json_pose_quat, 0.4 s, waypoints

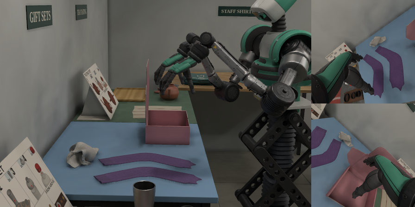R 493 -58 294, 0 0 -100, 100 0 0, 96, tips 15 -12 123, 21 106 124, 4 106 125, -13 107 122, -28 104 102. L 506 273 320, 0 0 -100, -100 0 0, 96, tips 15 12 123, 21 -106 124, 4 -106 125, -13 -107 122, -28 -104 102. Base. Camera 739 1808 644, -9 -97 -23, -100 9 2
{"right": {"position": [0.493, -0.058, 0.294], "rotation": [0.001, -0.707, -0.707, 0.002], "gripper": 0.096, "thumb": [0.015, -0.012, 0.123], "index": [0.021, 0.106, 0.124], "middle": [0.004, 0.106, 0.125], "ring": [-0.013, 0.107, 0.122], "little": [-0.028, 0.104, 0.102]}, "left": {"position": [0.506, 0.273, 0.320], "rotation": [0.001, 0.707, -0.707, 0.000], "gripper": 0.096, "thumb": [0.015, 0.012, 0.123], "index": [0.021, -0.106, 0.124], "middle": [0.004, -0.106, 0.125], "ring": [-0.013, -0.107, 0.122], "little": [-0.028, -0.104, 0.102]}, "base": [0.000, 0.000, 0.000]}

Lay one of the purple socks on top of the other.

{"right": {"position": [0.493, -0.059, 0.294]}, "left": {"position": [0.506, 0.273, 0.321]}, "base": [0.013, 0.080, -0.032]}
